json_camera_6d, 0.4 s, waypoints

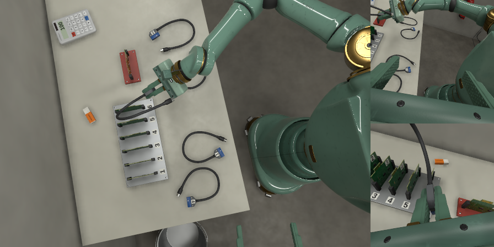R -120 -100 913, -79 38 48, -52 -83 -20, 10. L 185 243 644, -1 -81 59, 99 -9 -12, 110. Camera 1028, -1 -13 -99
{"right": {"position": [-0.120, -0.100, 0.913], "rotation": [-0.320, 0.408, -0.855, -0.524, -0.828, -0.199], "gripper": 0.010}, "left": {"position": [0.185, 0.243, 0.644], "rotation": [-0.151, -0.578, -0.802, 0.988, -0.094, -0.119], "gripper": 0.110}}

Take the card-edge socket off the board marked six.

{"right": {"position": [-0.061, -0.124, 0.927], "rotation": [-0.112, 0.714, -0.691, -0.734, -0.529, -0.426], "gripper": 0.000}, "left": {"position": [0.185, 0.243, 0.644], "rotation": [-0.150, -0.579, -0.801, 0.989, -0.094, -0.118], "gripper": 0.110}}
